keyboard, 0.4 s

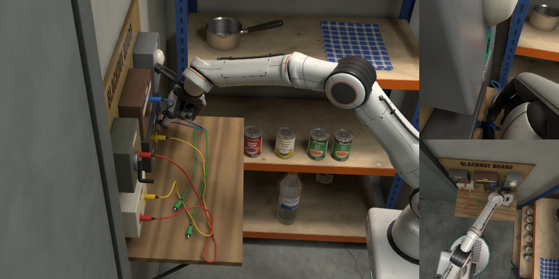R -136 1091 1348, -47 87 -16, 16 26 95, 0, tips 23 51 154, 26 81 155, 9 63 96, -14 59 87, -31 58 77. Base. Camera 1160, 0 65 76, 100 -1 0

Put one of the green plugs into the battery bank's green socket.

> d5 r10 w2 z11 thumb 0 -3 0 index 0 3 1 middle 0 0 4 ring 0 0 1 little 0 0 3
